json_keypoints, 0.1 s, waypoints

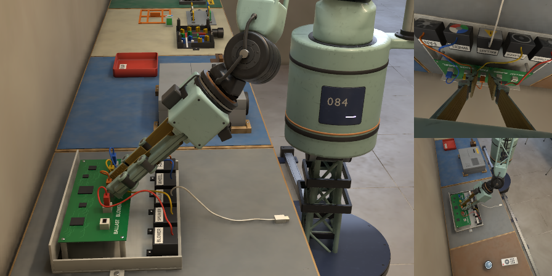R 761 -527 82, 8 -71 -70, 99 11 0, 34. Base. Camera 1744 -326 648, -90 -4 -43, -4 100 1
{"arm": {"points": [752.0, -441.3, 166.4, 734.3, -529.4, 82.5, 787.8, -523.7, 82.5]}, "base": [0.0, 0.0, 0.000]}

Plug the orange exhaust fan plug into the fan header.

{"arm": {"points": [751.6, -421.6, 192.5, 733.1, -508.8, 107.8, 786.6, -503.4, 107.6]}, "base": [-0.6, 0.1, -0.001]}
